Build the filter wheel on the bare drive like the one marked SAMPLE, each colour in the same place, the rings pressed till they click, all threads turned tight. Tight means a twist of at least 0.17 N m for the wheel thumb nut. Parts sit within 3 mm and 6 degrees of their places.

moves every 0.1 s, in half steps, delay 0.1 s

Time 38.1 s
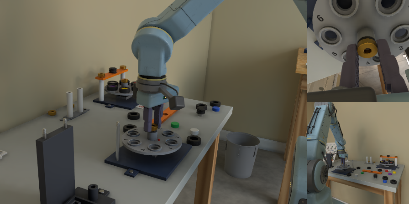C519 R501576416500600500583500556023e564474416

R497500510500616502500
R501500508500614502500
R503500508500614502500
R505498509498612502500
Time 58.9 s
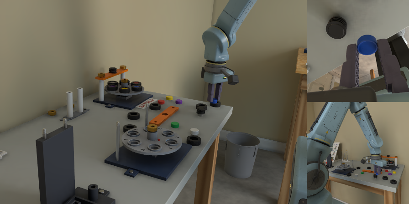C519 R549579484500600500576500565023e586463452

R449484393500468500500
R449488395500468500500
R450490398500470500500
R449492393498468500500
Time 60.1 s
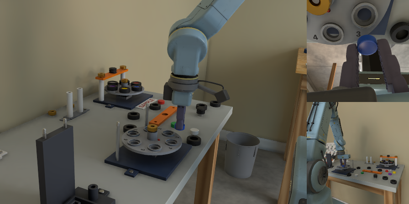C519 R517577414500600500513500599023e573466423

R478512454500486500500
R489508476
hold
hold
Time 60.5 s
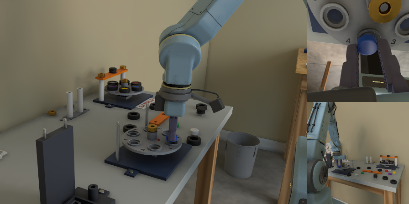C519 R515578409500600500509500600023e570469420

hold
R502504502
R501510504
R501516504
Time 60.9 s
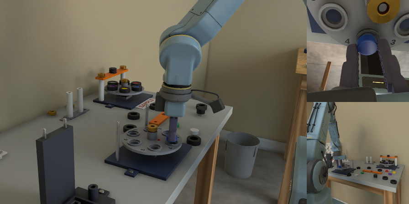C519 R515579410500600500509500600023e570469421

R500516500
R500510500
hold
hold
R500506498500498500510
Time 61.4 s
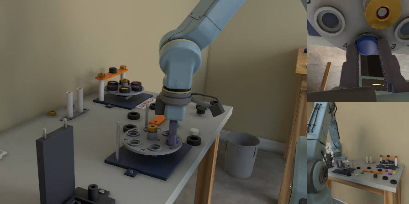C519 R515580410500600500509500600023e569470421

R500506498500498500506
R501504496
R500496498
R500482498
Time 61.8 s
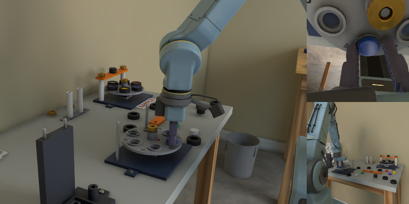C519 R515580409500600500508500600030e569470420

R501466504500502500504
R514466530500510500500
R528476561500518500500
R536492584498522500500
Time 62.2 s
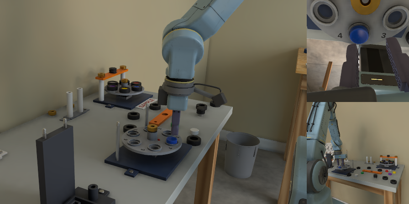C519 R518574416500600500515500599034e574465423

R543508595500526500500
R546520598500528500500
R547526596500526500500
R538532584500522500500
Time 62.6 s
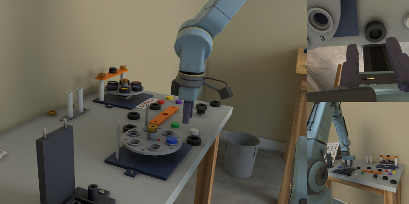C519 R528579439500600500537501593034e578464432

R532538569500520500500
R523540548500514500500
R512536528500508500500
R504522511
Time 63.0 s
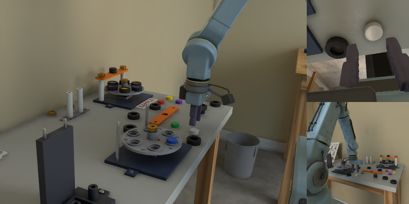C519 R532586448499600499545501589034e575466439

hold
hold
hold
R502514502
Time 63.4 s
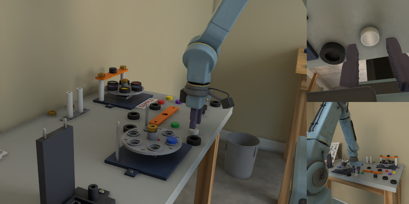C519 R532587449499600499545501589034e574467439

R501526504
R502522502
R502510500502500498487
R500504502
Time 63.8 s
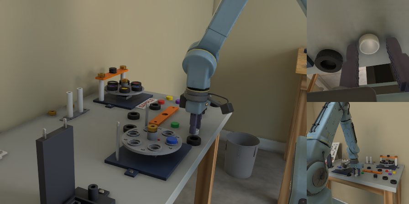C519 R533591449500600500545500589032e571469440

R500502502500500500500
hold
R500500500
R500500500500500500495
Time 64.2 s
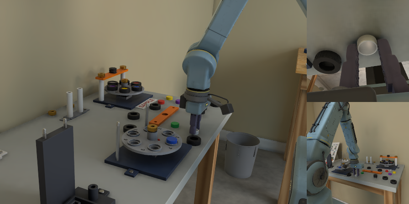C519 R533591450500600500545500589024e571469440

R500500500
hold
hold
R500482500
R496464497
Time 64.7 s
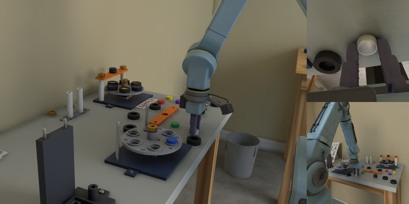C519 R533590450500600500545500589023e572468440

R484448487500496500500
R465438475500492500500
R443440461500490500500
R425448449500486500500
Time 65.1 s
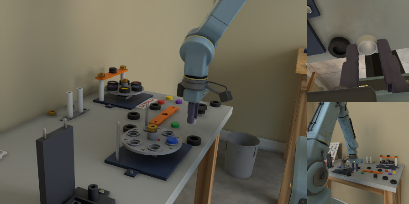C519 R526577444500600500541500591023e577464435

R415460443500484500500
R414470441500482500500
R412482439500482500500
R410494436500482500500
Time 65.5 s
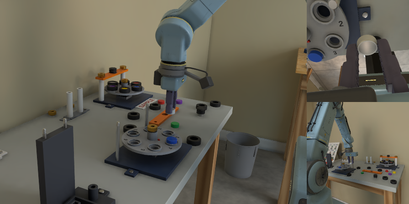C519 R509571433500600500529500596023e570469429

R421512446500486500500
R436526456500488502500
R458536472500492502500
R480538485500496502500
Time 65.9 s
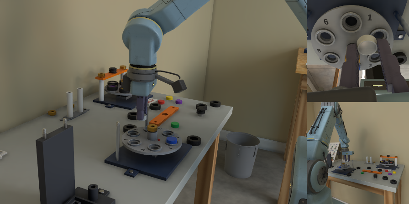C519 R493574421500600500519500598023e559477425

R492522497
R498508500
hold
hold
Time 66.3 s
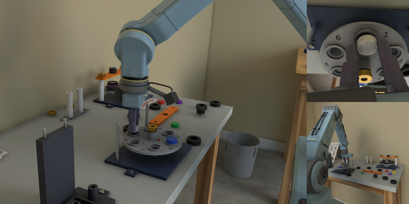C519 R492578420499600500518500598023e557479425

R500504498
R501508496
R500514498
R500516500
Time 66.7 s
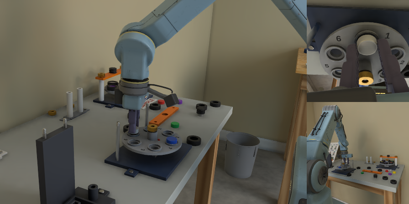C519 R492580420499600500518500598023e557480425

hold
R500506500
R500506500498500498500
hold
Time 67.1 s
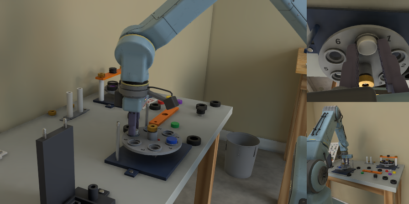C519 R492580420500600500518500598023e556480425

hold
R500506498500500500510
R500506498500500500506
R500504498
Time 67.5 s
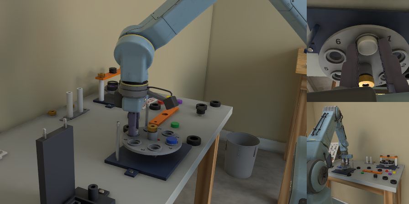C519 R492581419500600500518500598030e556481425

R500496498
R500480498
R500460502500500500504
R508436513500502500500
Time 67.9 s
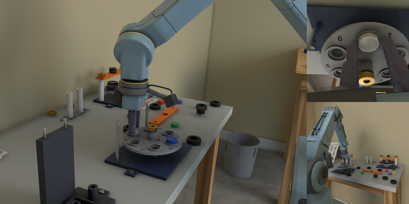C519 R492575420500600500519500598033e558479425

R520420529500506500500
R542428559500514500500
R558448585500522500500
R568482599500524500500
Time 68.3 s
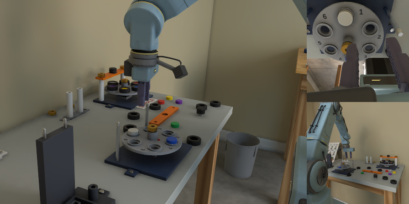C519 R502561434500600500531500595033e569469430

R570512599500524500500
R565540594500524500500
R562562588500522500500
R548580570500516498500
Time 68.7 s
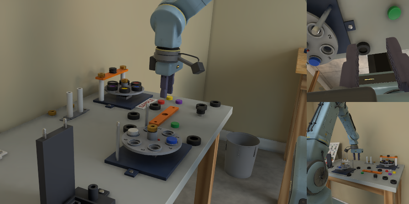C519 R515572454500600500546500589034e575466438

R533588547500512498500
R520578527500508500500
R508556511
R502530502
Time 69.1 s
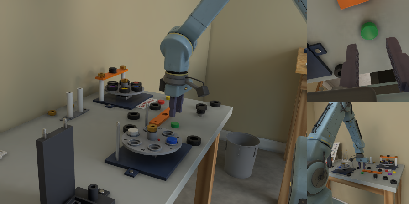C519 R519586460500600500550500586034e568472444

R500510500
hold
hold
R500514500
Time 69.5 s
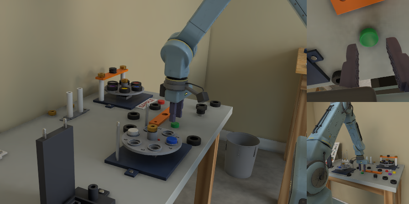C519 R519587460500600500550500586034e567473444

R502526500
R502522500
R502510500500500500487
hold
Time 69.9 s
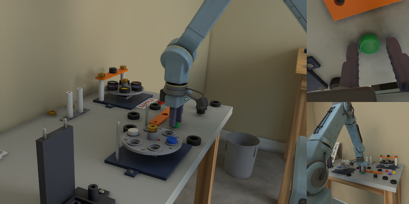C519 R519591460500600500550500586032e565475445

R500500502
hold
hold
R500500500500500500495
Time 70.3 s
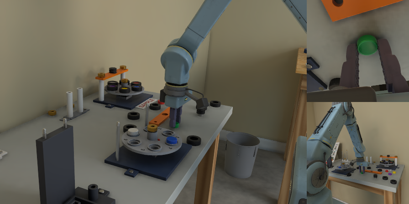C519 R519591460500600500550500586024e565475445

hold
R500498500
R500482500
R500464498
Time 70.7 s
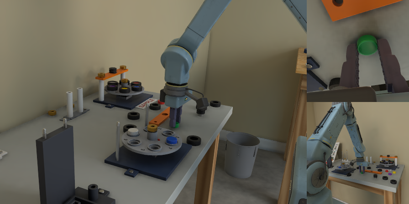C519 R519590460500600500550500586023e566474445

R492444485500496500500
R482428469500492500500
R471422447500486500500
R461426432500482500500
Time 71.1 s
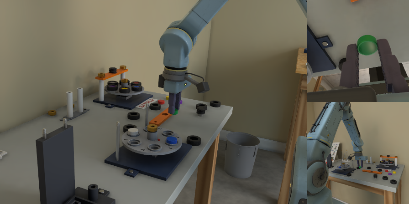C519 R516575453500600500545500589023e573468439

R455436421500480500500
R450444414500478500500
R449464410500478500500
R450490412500478500500
